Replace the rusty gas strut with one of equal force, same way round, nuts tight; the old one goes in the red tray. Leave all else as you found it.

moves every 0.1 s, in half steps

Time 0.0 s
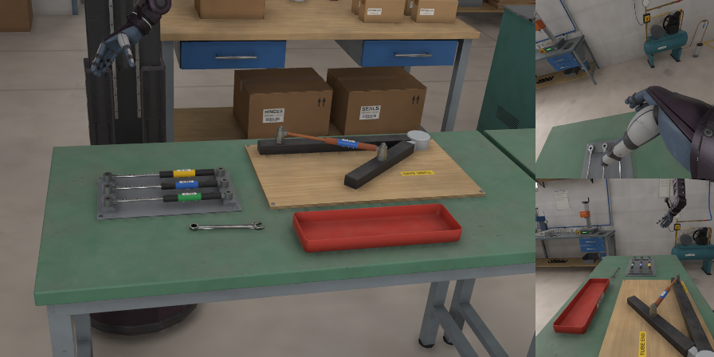C529 R416646635506564423405526515080t513490603i518589604m503590605r489590602l476588586e396563667

R501500503
Rm500499500
Ri498500500m500484499r500491501l500498501
Ri496500500m500463488r500464495l502480506
Ri496500500m501453468r502446473l505455497
Ri497500500m502464463r502456456l506448473
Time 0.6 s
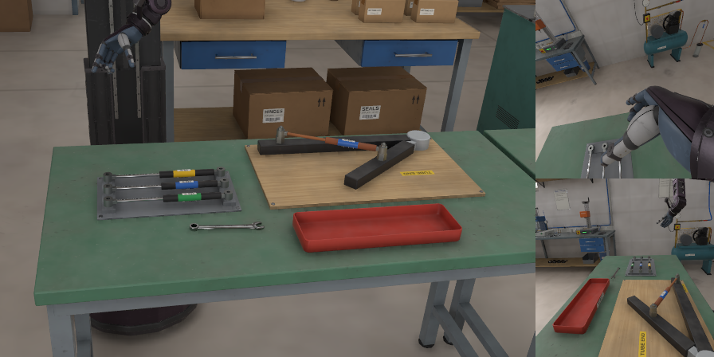C529 R416646635506564423405526515065t513490603i514589604m504545585r490543588l479554589e396563667

Rm501484473l504467460
Rm501496488
Rm500499494l500500488
Rt500501500i500499500m500500496r500501495l500500496
R497498503503494503500t500508501i499491500m500500497r500501496l500500498
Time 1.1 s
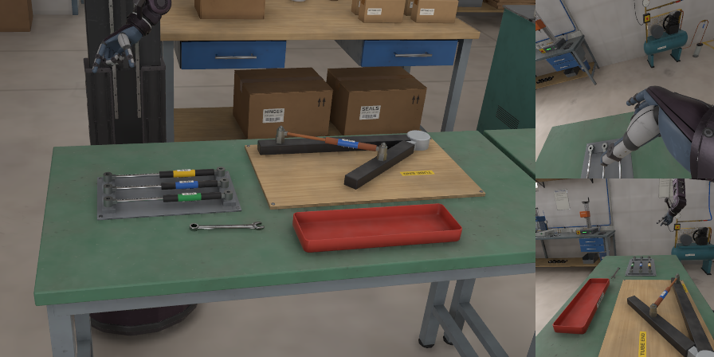C529 R416646635506564423404526514059t513490603i513588604m505537563r491533557l482532552e396563667

R490498502507484508500t500512496i500487494e479494493
R482498501512472512500t500515490i500485488e472492489
R477500498518462515500t500513487i501489488
R473500497520456518500t500510490i500490493
R471502496524450520500t501511495i501490498
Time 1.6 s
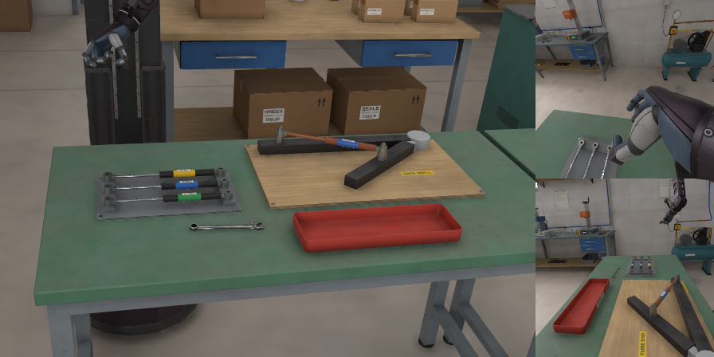C529 R411646635518575436402514489028t513511592i513566592m505537562r491534556l482533550e390560665

R470502498524448520500t501510498i501489499
R470502498524448520500t501508499i501495499e441480489
R469502497521446521500t501507500i501495500e431494486
R469502497520444518500t499498499i500498499l500500499e416498486
R467502496516442514500t500503498i501492497m500500498r500500498l501500498e408500489
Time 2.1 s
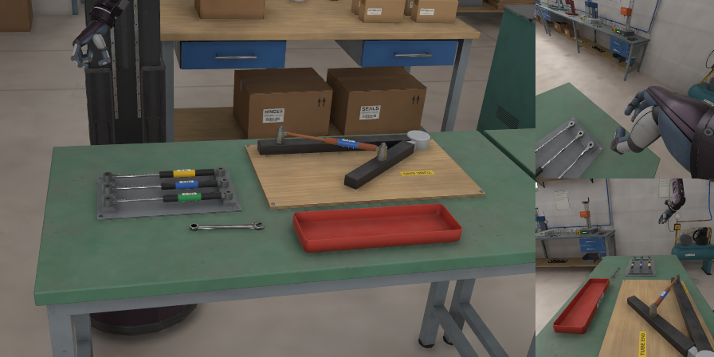C529 R404648634528589463416504446014t514519590i514557591m505537562r491534555l482533550e375556662

R469502497513442510500t500501500i500499500m501500500r501500500l501500500e398508493
R466504498508442506500m500500501r500500501e386514499
R466504498504440500500t500500501i500500501m500500501r500500501l500500501e378522508
R466506498498442490500t500501500i500501500e364534519
R468506499492442483500i500501500e346554535
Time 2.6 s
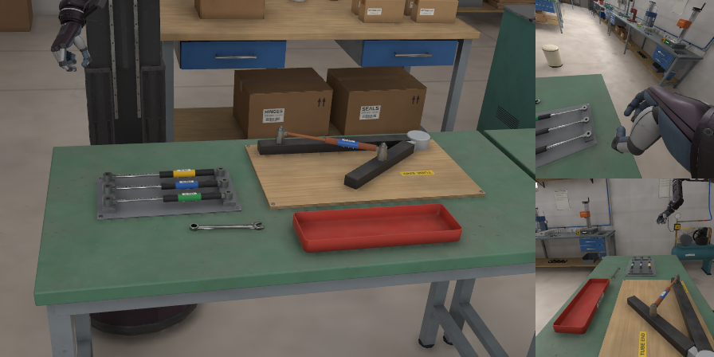C529 R396649633541590484452506412011t514522590i515555591m505537562r492534556l482533550e346560663

R480508506492452479500e345586551
R486506507492464479500
R486502502491474481500
R485500495492478483500e396624589
R475500493490478484500e418604588
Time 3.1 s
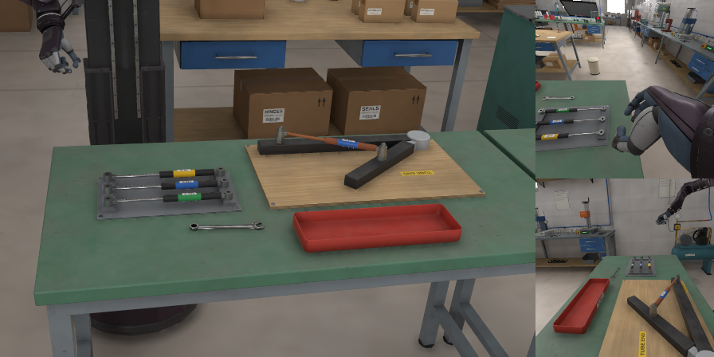C529 R392650634558581493480505402011t514523590i515556591m505537562r492534556l482533550e315584678

R474502495489472480500e444560571
R479504497490472478500e462528551
R486504498493476481500e476516533
R494500499494484489500
R499500502
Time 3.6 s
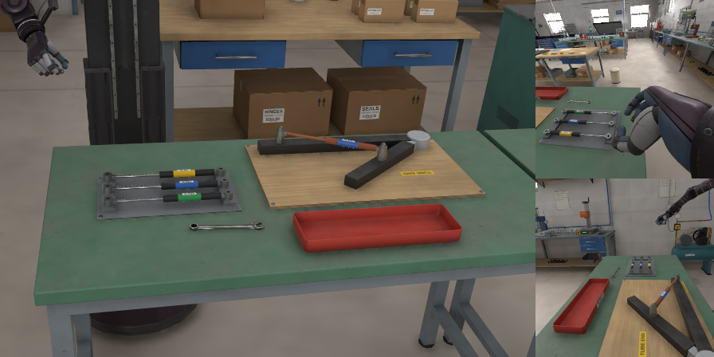C529 R388650633569573500500500400011t514523590i515556591m505537562r492534556l482533550e306593690

R502500501499498497500
hold
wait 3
R504498502
R505498502
hold
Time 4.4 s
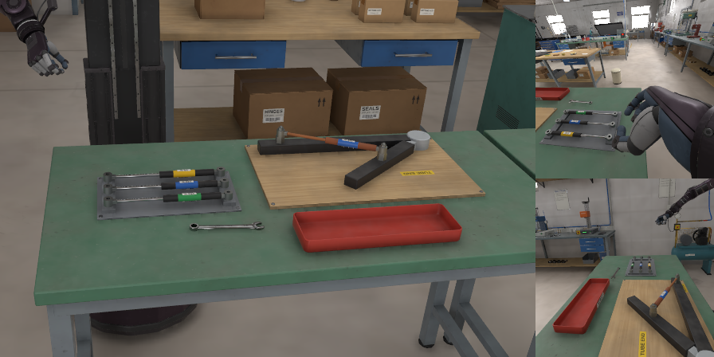C529 R388650633569572500500500400011t514523590i515556591m505537562r492534556l482533550e306593690

hold
hold
B500501500
B500504499
B501510499
B501516498
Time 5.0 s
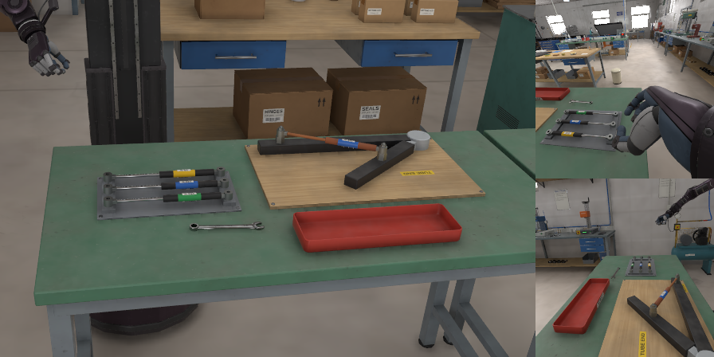C529 R389650633570572500500500400011t514523590i515556591m505537562r492534556l482533550e307593690

B502522498
B502527497
B503532496
B503537495
B503542495
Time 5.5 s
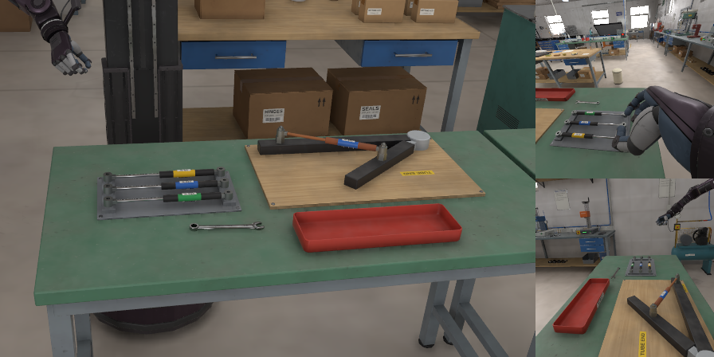C529 R403650637570572499499500400011t514523590i515556591m505537562r492534556l482533550e321593694

B503546494
B504551494
B505555493
B505559493
R504500502 B505562492
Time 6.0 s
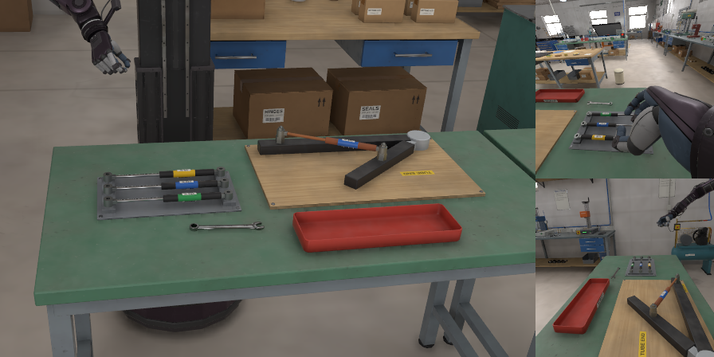C529 R427650642569572497497500400011t514523590i515556591m505537562r492534556l482533550e347593702

B505565492
B506569492
B506570492
B506572491
B506573491
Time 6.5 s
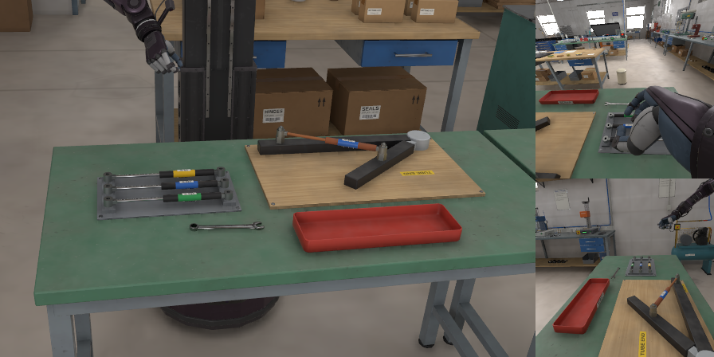C529 R459650648569572495493500400011t514523590i515556591m505537562r492534556l482533550e381593710

B506575491
B506577490
B506577490
B506576491
B506574491
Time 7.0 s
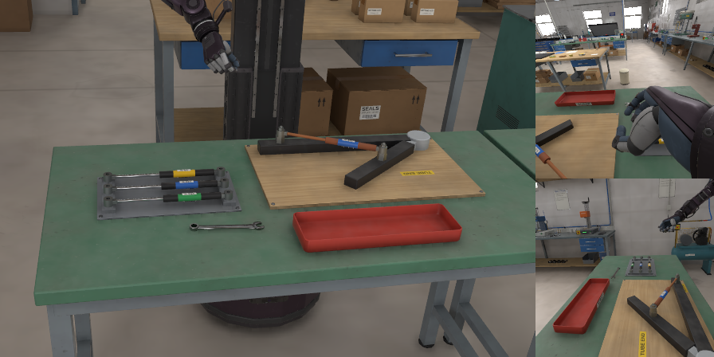C529 R495650654569572493490500400011t514523590i515556591m505537562r492534556l482533550e418593719

B507575491
B507573491
B506572491
B505568491
B505565492
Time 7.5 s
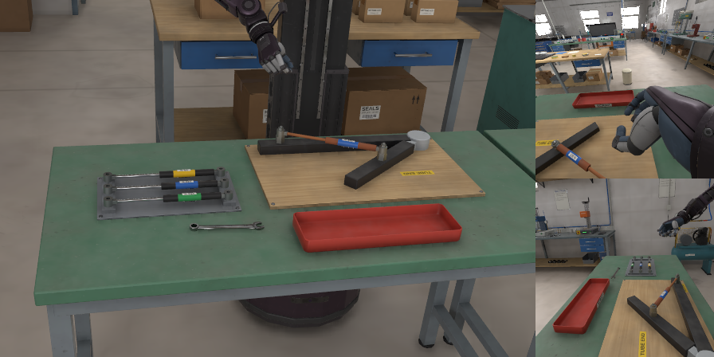C529 R529650658569572491487500401011t514523590i515556591m505537562r492534556l482533550e454593726

B505563493
B505560493
B504555493
B504552493
B504548494
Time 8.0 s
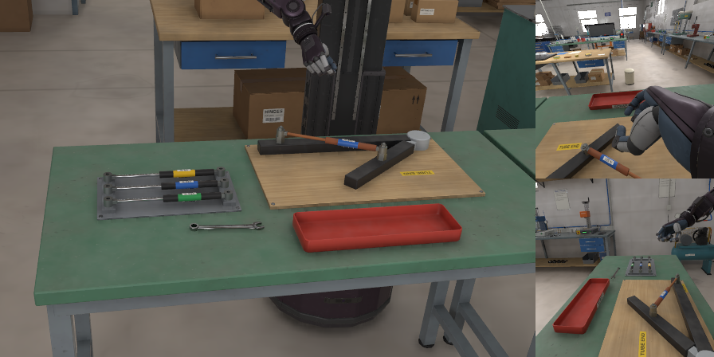C529 R556650661569572489484500401011t514523590i515556591m505537562r492534556l482533550e484593730

B504543495
B503539495
B502533496
B502528497
B502523497
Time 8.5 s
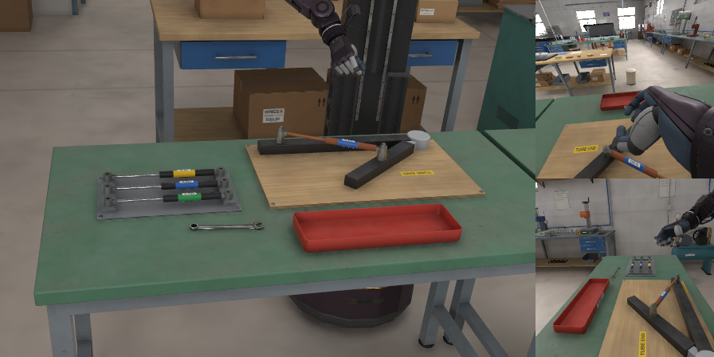C529 R574650662568572488482500402011t514523590i515556591m505537562r492534556l482533550e502593733

B502517498
B501511499
B500506499
hold
hold
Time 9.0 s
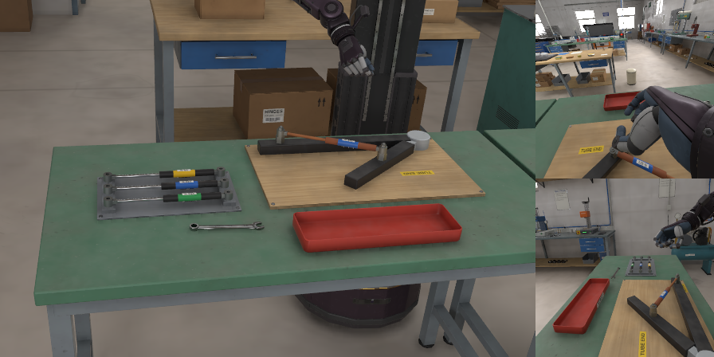C529 R578650662568572487482500402011t514523590i515556591m505537562r492534556l482533550e508593733

hold
hold
hold
R504500502
R502508501e499508502
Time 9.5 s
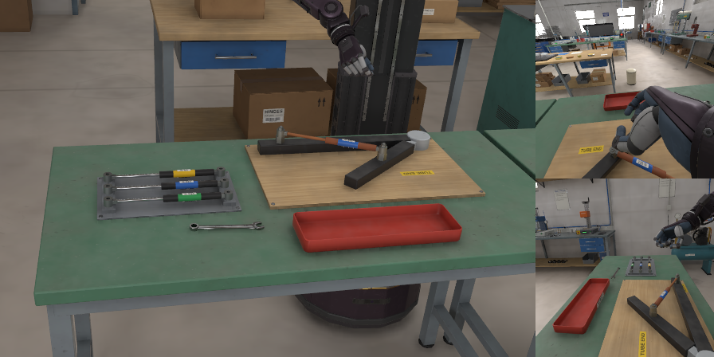C529 R578650662568572487482500402011t514523590i515556591m505537562r492534556l482533550e508593733

R502524501e499524502
R502540501e500538500
R502552501e501550503
R502550501e501548503
R502544501e499544502
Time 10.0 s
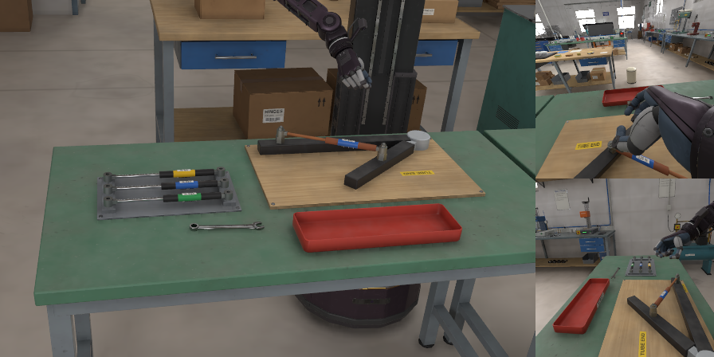C529 R578660662568572487482500402011t514523590i515556591m505537562r492534556l482533550e508603733

R502542501e499544502
R502542501e499544502
R502542501e499544502
R504544502e499544502
R502540501e498540499
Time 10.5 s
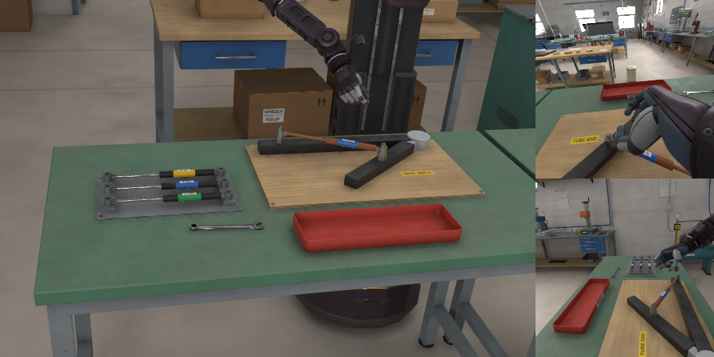C529 R578671662568572487482500402011t514523590i515556591m505537562r492534556l482533550e508614734

R502536501e498536499
R502528501e496530500
hold
hold
hold
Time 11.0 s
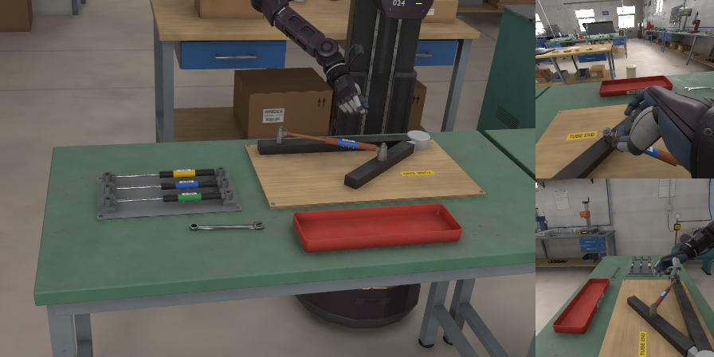C529 R578677662568572487482500402011t514523590i515556591m505537562r492534556l482533550e508620733

hold
hold
R511506496503502512500
R519510491507504527500e518506471
R531516485510506542500
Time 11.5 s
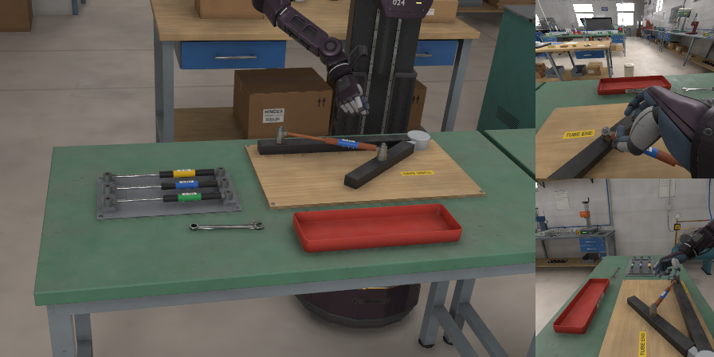C529 R579678661562577488481500402011t514523590i515556591m505537562r492534556l482533550e509620730

R536520483513508550500
R542522480516510558500
R542524480517510560500e583502408
R539520482514510557500e590496413
R533516484511508549500e586490427
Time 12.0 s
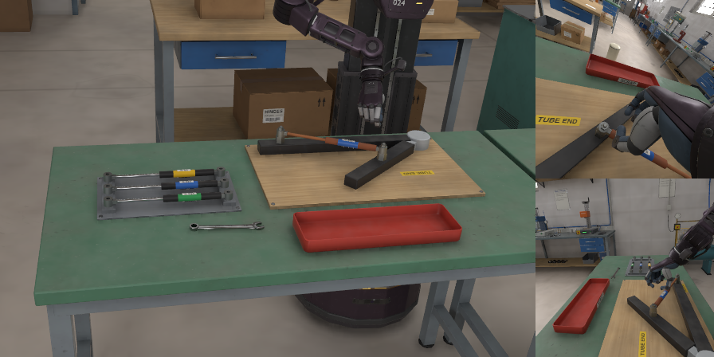C529 R587684657520598496473501404011t514523590i515556591m505537562r492534556l482533550e526622711

R525514489509506537500e571486445
R517510492505504527500e557478458
R509506495504502515500
R504500500
hold
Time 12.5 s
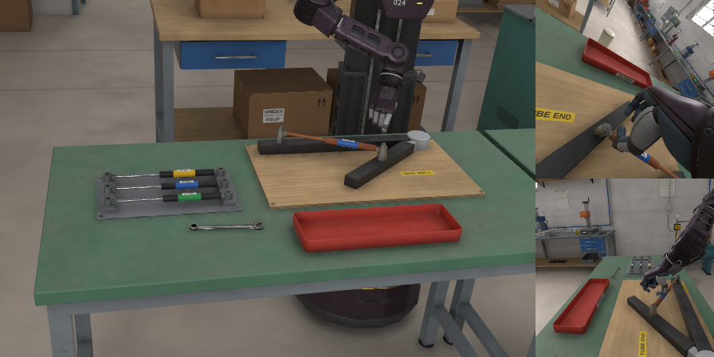C529 R590687655500600501470501405011t514523590i515556591m505537562r492534556l482533550e538618702

hold
hold
R502516501498504499500e509500495
R502532501500506500500e518498490
R502538501499508502500e523500488
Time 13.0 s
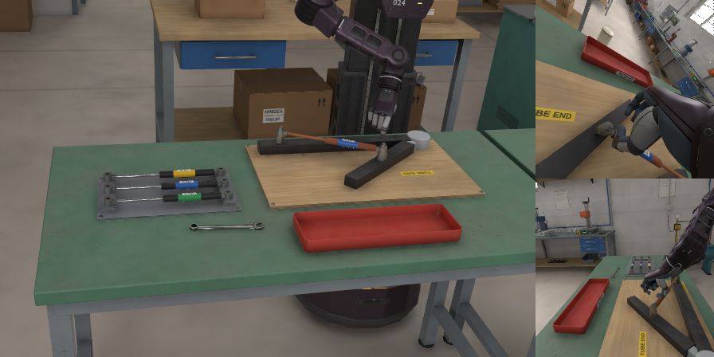C529 R590690655500600500468500405011t514523590i515556591m505537562r492534556l482533550e540618701

R501538503e522502490
R501534503500504500500e516508494
R501530503
R501522503
R501516503
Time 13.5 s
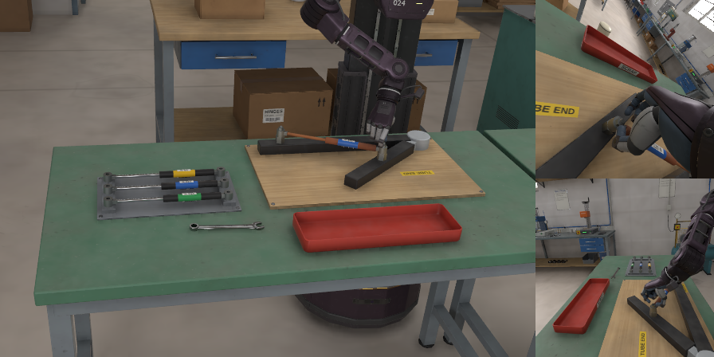C529 R590698655500600501465501406011t514523590i515556591m505537562r492534556l482533550e544620700

hold
hold
hold
Rt500505500i500496500
hold
Ri500495500
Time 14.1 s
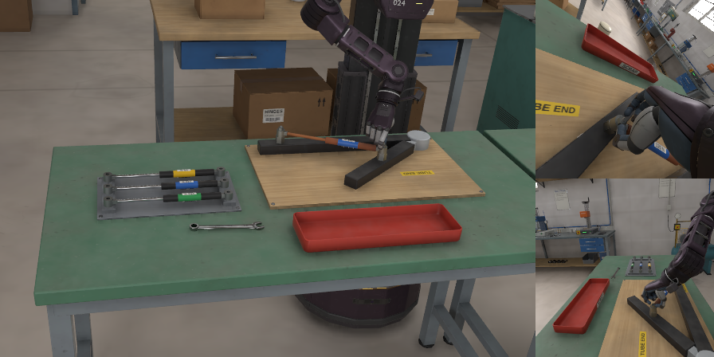C529 R590699655500600500465500406007t514526590i515554591m505537562r492534556l482533550e544621700

Rt501500500i500495500
Rt500497500
R502500501t500499499i500499499
Rt500506497i501494496m500500498r500500498l500500498
Rt502515493i503488492m500500497
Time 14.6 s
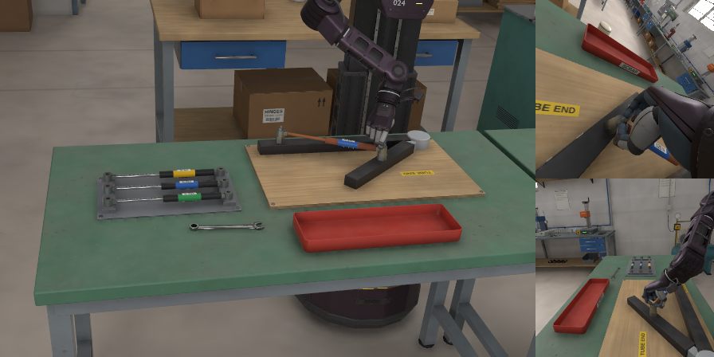C529 R590699655500600501465500406003t514527589i515549590m505537561r492534555l482533549e544621700

Rt502516492i503486492r500500497l501500498
Rm500500497l501500498
Rt502515492i503486492r500500498
Rt502516492m500500497r500500498l500500498
Rr500500498l500500498
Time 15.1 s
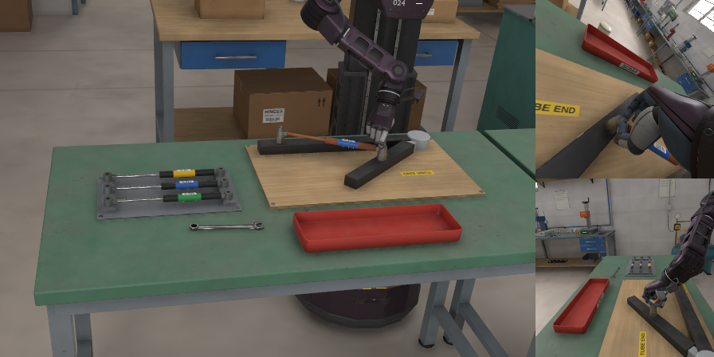C529 R590699655500600500465500406002t514528590i515549591m505537557r492533551l482533546e544621700

hold
Rt502515492m500500498r500500498l500501498
R502500501500494500500t502514493i503487492m500500498r500500498
R502500501500460500500t502513493m500500498l500501498
R503500499500422500500m500501498r500501498
R503500499500400500500l500501499
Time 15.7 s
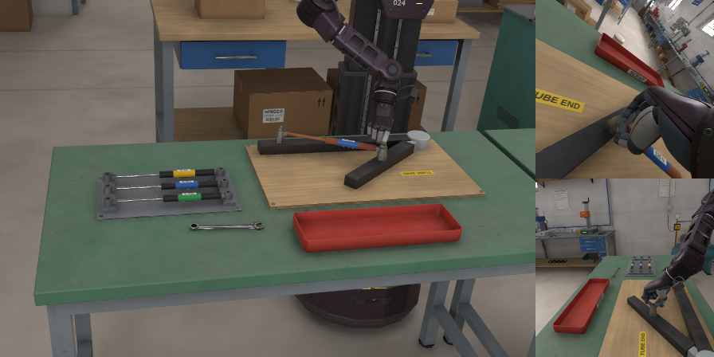C529 R590699655500600501489501401002t514528590i515549591m505537554r492533548l482534544e540619701

R503500499500396500500e456476520
R502502501500396500500e466484517
R504502502500402500500r499501500e488478503
R502500501498434499500e499482497
hold
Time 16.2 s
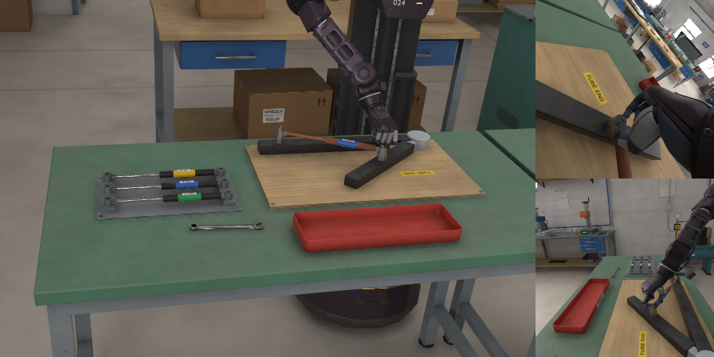C529 R590699654500600500564500423003t515528590i515549591m505538553r491535548l482535543e534613703

hold
Rr500501499
hold
R501500503500502500500t500507497i501492496
R501500503500508500500t500501500i500499500r500499500
R502500505502530501500t500498500i500502500
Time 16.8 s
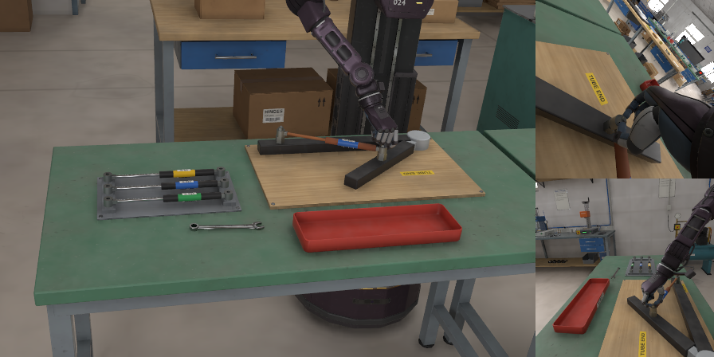C529 R590699654500600500563500422003t515528590i515550591m505538553r491535547l482535543e533614704

R500500504502570501500t500496500i499504500
R498498504499604502500t500494500i499507500m500500502r500500501l500500501e503566517
R499496502497622501500i499507500m500499505r500501504
R503498503497628501500t499498500i499506500m500498506r500499505l500498504e558538478
R505500504497630501500i500502500m500499506r500499503l500499503e584502455
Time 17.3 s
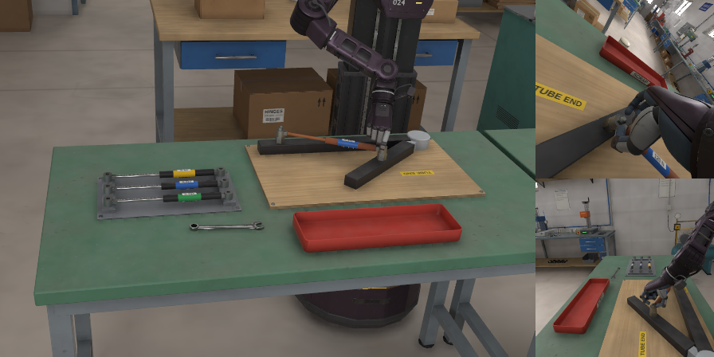C529 R590699655501600501476502403012t515522590i514558591m505536558r492534551l482534546e537626706

R506500505499628502500i500499500m500500504r500500502l501498503e613460435
R505496502499624502500m500501503r500500502l501499502e632428432
R502494501498624504500t500504500i500495500r500500504l501500503e639426447
R500492500498626504500e637442465
R504492502498614504500i500495500m500500501e615470484
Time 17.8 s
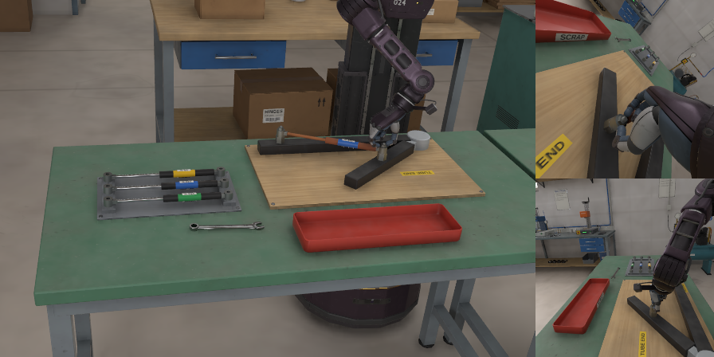C529 R590699656500600500404501473009t514524591i515554591m505537562r492534555l482533549e567614692

R503492497499570502500t500499500i500495500l500500501e568488496
Ri501495500
R500496500t500499500i500499500
Rt501504499i501498499m500500499r500500499l500500499
Rt501508497i501495497m500500497r500500497l500500498
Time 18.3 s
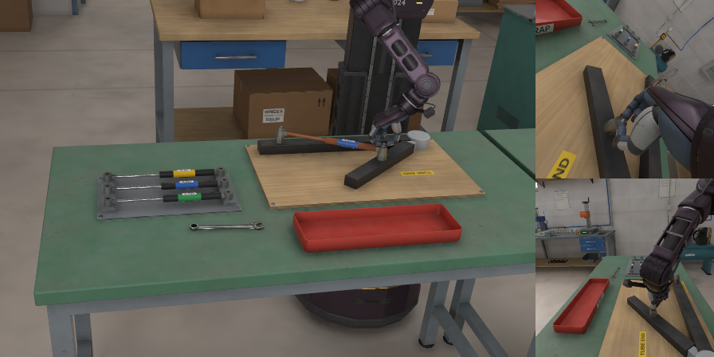C529 R591698656500600500400500494005t514525590i516549591m505537562r492534555l482533550e575612692

Rt501509496i501493496l501500498
R502500501500486500500t501507497m500500497l501500498
R500500500500442500500t501507498i501493497m500500497r500500498l501501498
R497500501500398500500r500500498e446468498
R498500499500374500500m500500497r500500498l500500498e427466502
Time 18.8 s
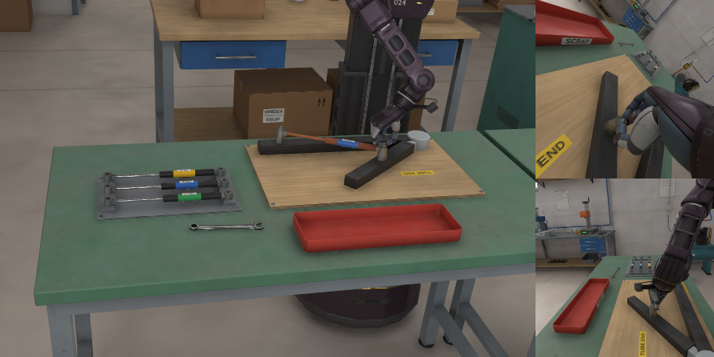C529 R590698655500600500414500450003t515527590i515548591m506537557r492534552l483534546e571609691

R499502502501372498500t501508497i502492496r500500498l500500498e398494513
R500502500501370498500e370522529
R500502500501370498500m500500498r500500498l500500498e364542544
R500502500500368500500e371544556
R500502500500372500500e399530553
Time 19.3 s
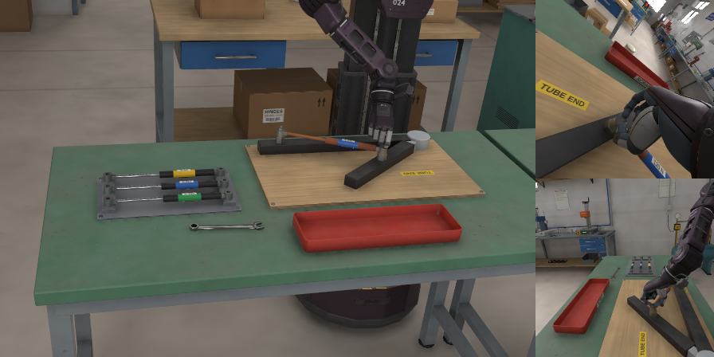C529 R590698655500600501506501400003t515527590i517549591m506537554r492534549l482533544e542612699

R500502500500374500500m500501498r500501498l500501499e435510536
R502502501498384499500t500506498i500494497m500501499r500501499
R500502500496432498500t500502499i500498499m500500501r500500501l501500500e496484500
R499502502498488499500t500498500i500501500m500499501r500499501l500499501
R498502504500548500500t500496501i500503500
